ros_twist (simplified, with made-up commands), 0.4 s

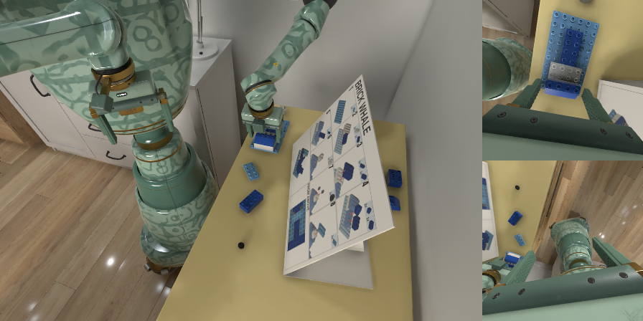R 283 35 273, 0 0 -100, 0 -100 0, 110. L 156 349 51, -17 13 -98, 58 81 1, 79. Base. Camera 766 149 646, -66 13 -74, 26 96 -7

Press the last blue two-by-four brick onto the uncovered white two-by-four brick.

right_twist: {linear: {x: 0.000, y: 0.000, z: 0.000}, angular: {x: 0.00, y: 0.00, z: 0.00}}
right_gripper: {position: 0.110}
left_twist: {linear: {x: 0.146, y: -0.083, z: 0.065}, angular: {x: 0.03, y: -0.23, z: 0.87}}
left_gripper: {position: 0.092}
cmd_vel: {linear: {x: 0.000, y: 0.000}, angular: {z: 0.000}}
